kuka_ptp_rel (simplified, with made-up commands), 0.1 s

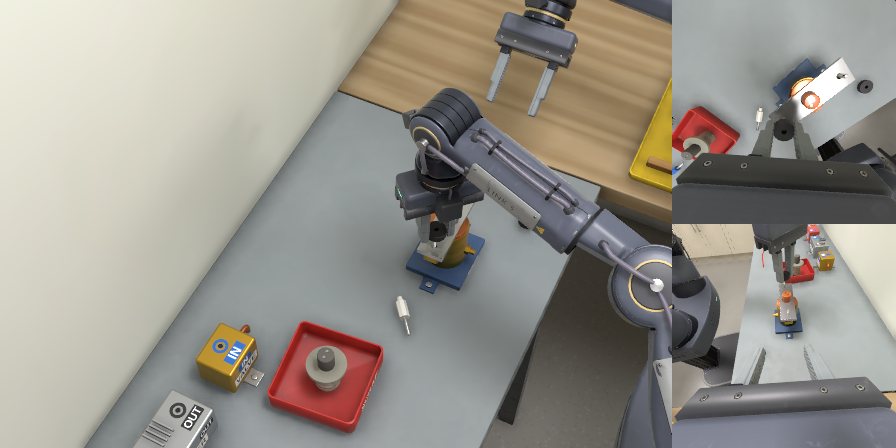R joints 65 29 38 67 13 97 71, 434 -420 173, 15 76 -63, 98 -18 1, 56. L joints -63 80 -84 37 61 102 148, 492 -183 139, 0 1 -100, -83 -56 0, 27. Torso joints 441. Camera 348 628 1291, 20 -55 -81, -95 -30 -3

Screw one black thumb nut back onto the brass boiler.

L: GRIP(0.0)
